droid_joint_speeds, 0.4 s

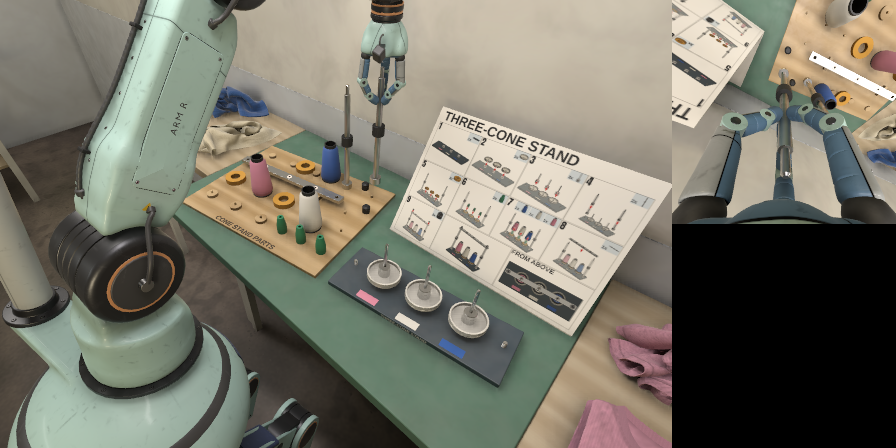R joints 7 23 68 2 79 -88, 543 -61 1069, 0 1 -100, 16 99 1, 7, tips 0 -10 146, 10 6 146, -12 7 146. Torso joints 210. Base. Camera -157 -409 1397, 62 42 -66, 55 -84 -1

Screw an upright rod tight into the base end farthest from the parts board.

[0.38, -0.25, 0.13, 0.07, 0.12, -0.56, 0.92, 0.000, 0.000, 0.000, 0.000, 0.000, 0.000, 0.000, 0.000, 0.000, 0.000, 0.000, 0.000, 0.000]
